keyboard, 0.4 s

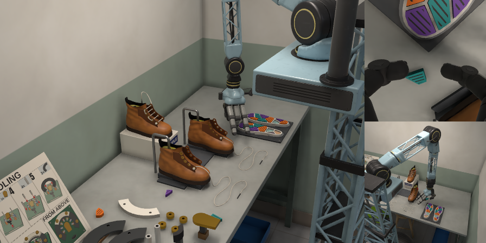R 197 893 1739, -2 100 -4, 23 -3 -97, 44, tips 0 -35 157, 30 122 159, 0 32 160, -30 124 157. Camera 945, -1 45 89, 100 3 0

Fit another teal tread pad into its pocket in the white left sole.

> a45 f21 s3 q30 l2
